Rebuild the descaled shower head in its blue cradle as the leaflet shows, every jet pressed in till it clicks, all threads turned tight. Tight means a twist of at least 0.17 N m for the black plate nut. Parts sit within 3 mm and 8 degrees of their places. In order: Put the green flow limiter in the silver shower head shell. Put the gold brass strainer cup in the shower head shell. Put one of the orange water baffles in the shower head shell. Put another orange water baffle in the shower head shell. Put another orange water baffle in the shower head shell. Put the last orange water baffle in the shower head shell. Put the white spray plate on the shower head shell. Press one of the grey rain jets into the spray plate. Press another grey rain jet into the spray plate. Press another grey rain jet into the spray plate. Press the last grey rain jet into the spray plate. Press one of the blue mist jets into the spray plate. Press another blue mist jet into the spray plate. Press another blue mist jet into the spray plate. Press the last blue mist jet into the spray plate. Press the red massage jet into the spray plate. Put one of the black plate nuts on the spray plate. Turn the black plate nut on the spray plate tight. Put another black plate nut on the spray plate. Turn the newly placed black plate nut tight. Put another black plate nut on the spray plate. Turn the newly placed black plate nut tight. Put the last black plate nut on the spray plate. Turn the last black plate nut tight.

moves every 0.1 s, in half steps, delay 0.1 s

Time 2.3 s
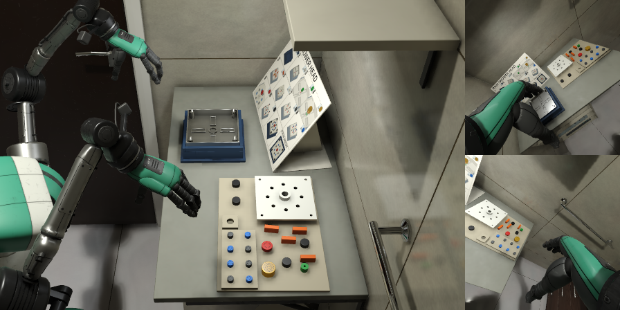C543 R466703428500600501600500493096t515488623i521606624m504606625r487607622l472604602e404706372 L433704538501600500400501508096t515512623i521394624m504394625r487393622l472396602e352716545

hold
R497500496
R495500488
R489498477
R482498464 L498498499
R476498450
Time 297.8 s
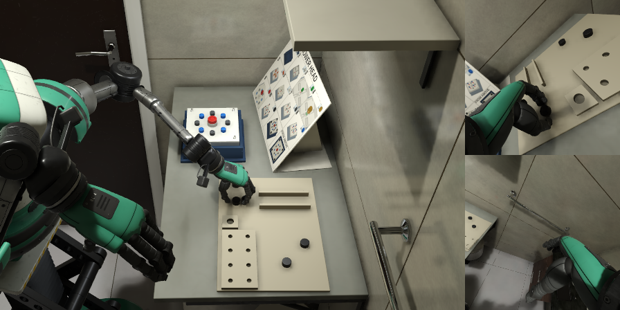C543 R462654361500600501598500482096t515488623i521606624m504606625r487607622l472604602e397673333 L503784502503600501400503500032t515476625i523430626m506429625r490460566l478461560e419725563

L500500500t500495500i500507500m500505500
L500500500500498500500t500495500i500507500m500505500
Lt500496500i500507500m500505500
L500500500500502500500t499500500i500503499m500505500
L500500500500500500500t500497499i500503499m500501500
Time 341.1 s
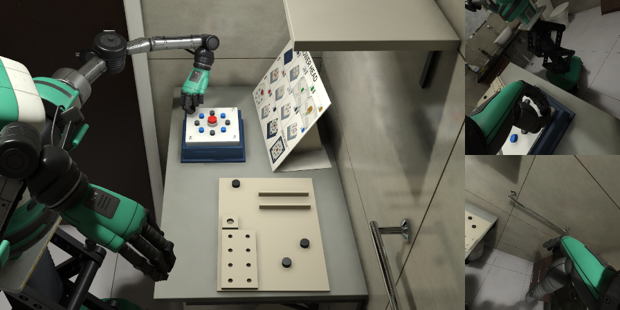C543 R462654361500600500598500482096t515488623i521606624m504606625r487607622l472604602e397673333 L466768589501600499560500580016t516469624i525438625m506437625r490457556l478458551e414705568

L500498500502572501500
L498498499502544501500t499488497i498508498m500505498
L498496499502518501500t498492498i498506499m500503499
hold
L500498500
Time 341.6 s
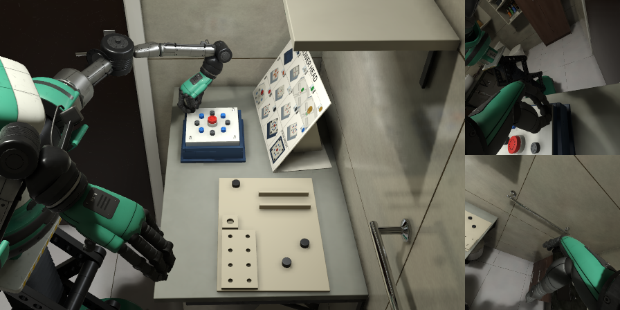C543 R462654361500600500598500482096t515488623i521606624m504606625r487607622l472604602e397673333 L466768588500600500589500546017t516470624i524438626m506437625r490457556l478458551e416705568

hold
Lt500496499i499503499m500502499
L498496499500498500500t501500500i500499500m500499500
L498496499500482500500t500501500
L498494499500460500500t500502500i500498500m500498500
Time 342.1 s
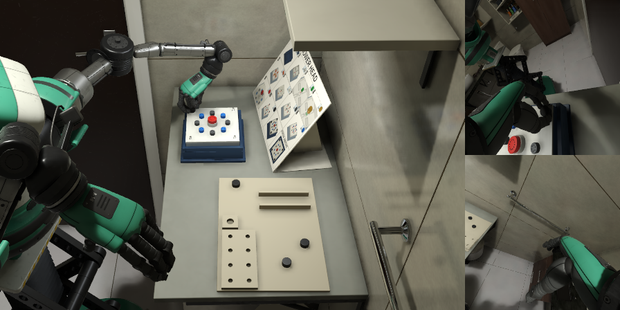C543 R462654361500600500598500482096t515488623i521606624m504606625r487607622l472604602e397673333 L466768588500600500586500551020t516472625i524437626m506436625r490457556l478458551e416705568

L497496501500434500500t500502500i500498500m500498500
L497498501501412498500t500503500i500496500m500496500
L497500501501400498500t500505500i500493500m500495500r500502504l501502502
L497500501501396498500t500503500r500501503l500501503
Re500498500 L497500501500396500500r500502507l501502506e417504522
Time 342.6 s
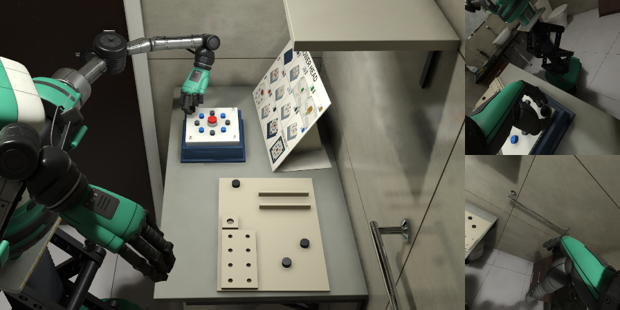C543 R462654361500600501598500482096t515488623i521606624m504606625r487607622l472604602e397673333 L466767588500600500525500597031t515477625i524430626m506430625r490458558l478460553e407705571

L497498501500396500500i499499499m500499500r500501504l500501504
L499500497501396498500r500500504l500500502
L498500499501394498500r500500502l500500502
L498500499501394498500r500500502
L498500499502396497500r500500502
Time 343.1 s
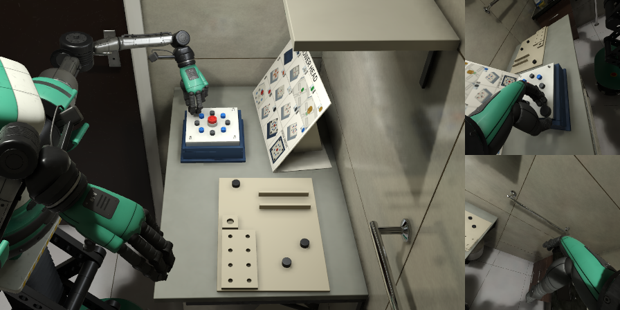C543 R462654361500600501598500482096t515488623i521606624m504606625r487607622l472604602e396673333 L466767588499600500435499576033t515477625i523429625m506430625r490459564l478461558e380706573

L500498500502398497500r500500501l501500501e406488484
L500498500502398497500r500501501l501500501
L501498498501408498500r500501501
L499498497501420498500
L501500498503428499500e489446491
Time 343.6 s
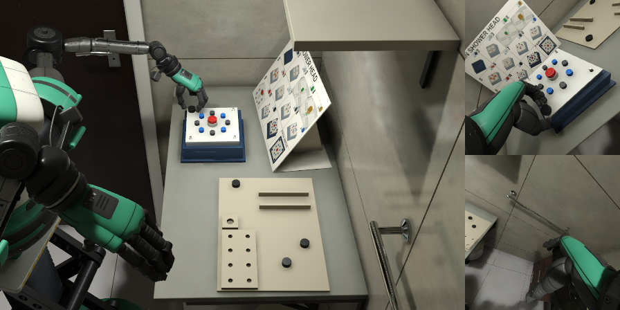C543 R462654361500600501598500482096t515488623i521606624m504606625r487607622l472604602e396672333 L465767589499600500400499500033t515477625i523429625m506430625r490460566l479461559e364697570

L502500497501432498500e497460494
L502498497501432498500e499484497
L501498498501432498500
L502498501501424498500
L502500501500410500500
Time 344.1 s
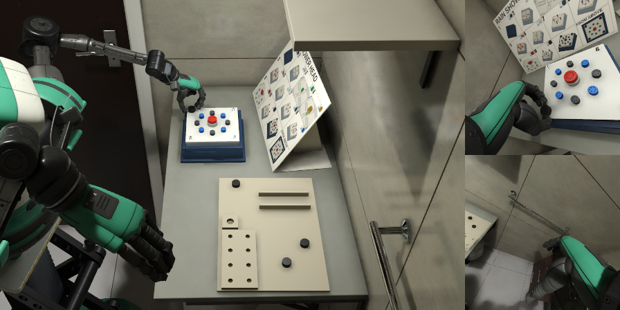C543 R462654361500600500598500482096t515488623i521606624m504606625r487607622l472604602e396673333 L466767588500600500420500440033t515477625i523429625m506430625r490460566l479461559e365692570

L503500502502398501500e554526518
L503498502503394499500
L502498501503394499500
L500500500502394501500
L501500498499394502500
